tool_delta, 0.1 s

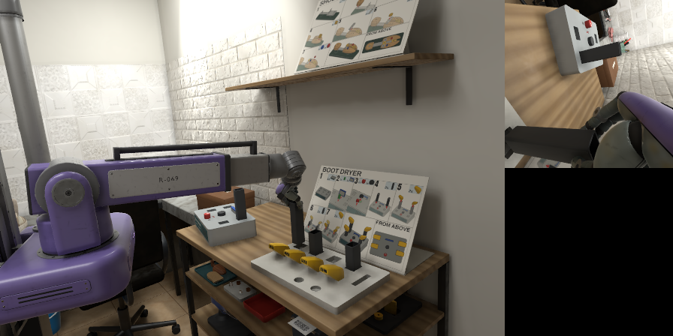R 118 357 1120, 46 82 33, -59 0 81, 25, tips 15 26 122, 24 67 123, 6 67 123, -8 28 66, -17 31 57. Camera 529, -2 19 98, 100 9 0

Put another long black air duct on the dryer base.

R479539483504503500485t501515495i499493498m500492497r500500497l500500500
